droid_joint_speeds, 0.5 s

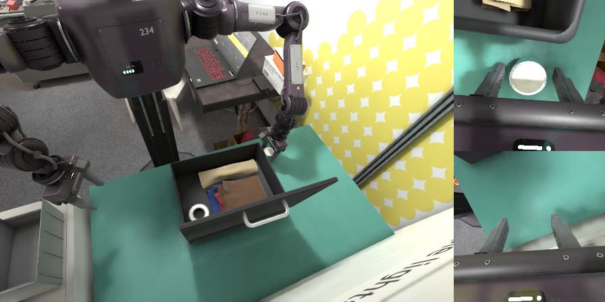R joints 105 80 -104 131 -73 6 75, 376 -239 262, 11 26 -96, 92 -39 0, 62. L joints 75 80 -118 98 -46 0 11, 337 412 26, -1 -14 -99, -100 9 0, 70. Torso joints 807. Base. Camera 750 -56 848, -50 30 -82, 45 89 6

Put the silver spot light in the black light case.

[0.00, 0.00, 0.00, 0.00, 0.00, 0.00, 0.00, 0.43, -0.02, -0.03, 0.00, -0.02, 0.02, 0.00, 0.01, 0.73, 0.000, 0.000, 0.000, 0.000]
